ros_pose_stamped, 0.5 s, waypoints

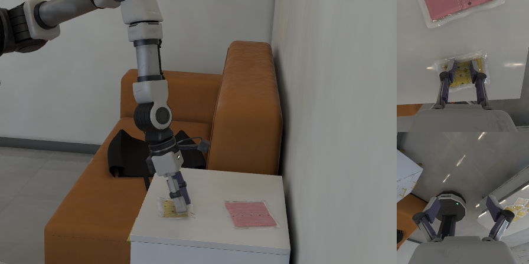R 679 -249 193, 0 0 -100, 0 -100 0, 96. L 583 388 20, 28 23 -93, 64 -77 0, 32. Camera 1651 -519 643, -71 63 -30, 65 76 6
right_pose: {position: {x: 0.6794, y: -0.2485, z: 0.1926}, orientation: {x: 1.000, y: 0.000, z: -0.001, w: 0.000}}
right_gripper: {position: 0.0960}
left_pose: {position: {x: 0.5831, y: 0.3885, z: 0.0197}, orientation: {x: -0.924, y: -0.335, z: -0.173, w: 0.064}}
left_gripper: {position: 0.0320}

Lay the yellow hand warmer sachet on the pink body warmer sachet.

right_pose: {position: {x: 0.6796, y: -0.2476, z: 0.1928}, orientation: {x: 1.000, y: 0.000, z: 0.000, w: 0.001}}
left_pose: {position: {x: 0.5078, y: 0.3754, z: 0.0170}, orientation: {x: -0.958, y: -0.221, z: -0.180, w: 0.043}}
left_gripper: {position: 0.0318}
